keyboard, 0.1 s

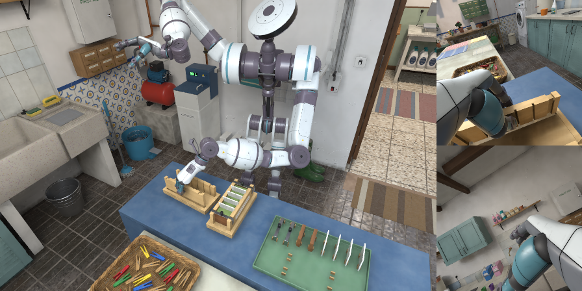R -438 356 1216, -85 30 -44, -53 -39 75, 119, tips 21 -14 152, 30 130 154, 6 130 155. L -220 925 945, -26 95 17, 56 0 83, 10, tips 22 -41 153, 29 -72 155, 6 -73 154. Base. Camera 1024, -3 58 81, 100 5 0

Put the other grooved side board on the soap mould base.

L> f1 w1 x10
